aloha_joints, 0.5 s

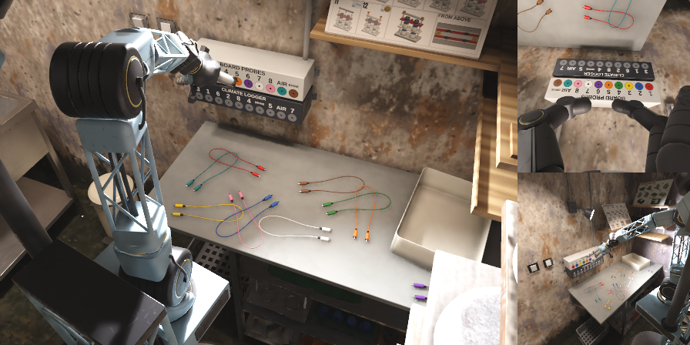R joints -17 -1 11 121 -36 22 -42, 654 240 478, 68 10 -73, -15 99 0, 31, tips 0 -32 157, 30 124 158, 0 23 160, -30 124 158. Torso joints 595. Base. Camera -249 -486 1239, 59 37 -72, 52 -85 -2
[-0.295, -0.010, 0.184, 2.106, -0.621, 0.385, -0.741, 0.21, 0.000, -0.032, 0.157, 0.030, 0.124, 0.158, 0.000, 0.023, 0.160, -0.030, 0.124, 0.158, 0.595, 0.000, 0.000, 0.000]

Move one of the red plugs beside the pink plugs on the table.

[-0.310, 0.029, 0.197, 2.082, -0.702, 0.482, -0.580, 0.15, 0.000, -0.027, 0.158, 0.030, 0.125, 0.157, 0.000, 0.022, 0.160, -0.030, 0.125, 0.157, 0.595, 0.000, 0.000, 0.000]
